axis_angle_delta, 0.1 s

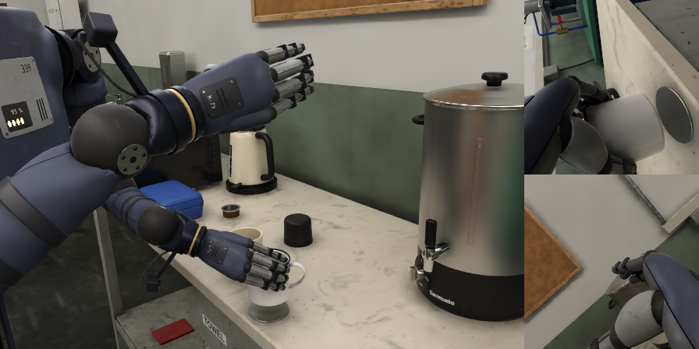R 513 -69 482, 2 100 1, 96 -2 29, 96, tips 15 -12 123, 21 106 124, 4 106 125, -13 107 122, -28 104 102. L 470 120 84, 57 63 -53, -74 67 0, 74, tips 16 -3 125, 21 -92 126, 4 -92 125, -12 -92 121, -28 -89 109. Camera 633 -652 531, -19 93 -30, 98 18 -6

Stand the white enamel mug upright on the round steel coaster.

right position: 0.0 0.0 0.0
left position: 0.0 0.0 -0.4; rotation: 0.58 -0.81 0.00 0.5; gripper: 6.0; thumb: 0.0 -3.0 -0.2; index: -0.1 1.7 0.0; middle: 0.0 0.9 0.0; ring: 0.0 0.5 0.0; little: 0.0 -0.1 0.0
